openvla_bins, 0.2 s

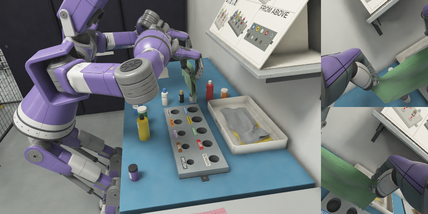R 137 -128 905, 32 80 52, 94 -33 -7, 0, tips 17 38 123, 22 50 125, 4 46 125, -13 47 122. L 114 -237 1050, 32 79 52, -94 33 7, 0, tips 14 -38 124, 17 -51 125, 4 -49 124, -12 -47 122. Base. Camera 597, -8 -85 -52

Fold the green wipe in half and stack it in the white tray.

128 128 128 128 128 128 0 128 128 128 128 128 128 128 128 128 128 128 128 128 128 128 128 128 128 2 128 128 128 128 128 128 128 128 128 128 128 128 129 103 128
